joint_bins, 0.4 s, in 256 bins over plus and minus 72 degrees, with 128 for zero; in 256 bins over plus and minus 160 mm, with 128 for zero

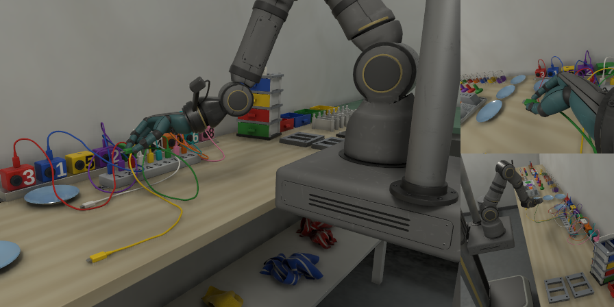R joints -9 26 21 135 -20 -45 69, 413 302 138, 2 87 -50, 100 -3 0, 3, tips 14 28 105, 13 49 105, 6 37 56. Torso joints 534. Base. Camera -192 755 326, 61 -75 -26, -77 -64 0

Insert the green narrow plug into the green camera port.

128 128 128 128 127 128 128 0 128 128 128 128 128 128 128 128 128 128 138 117 128
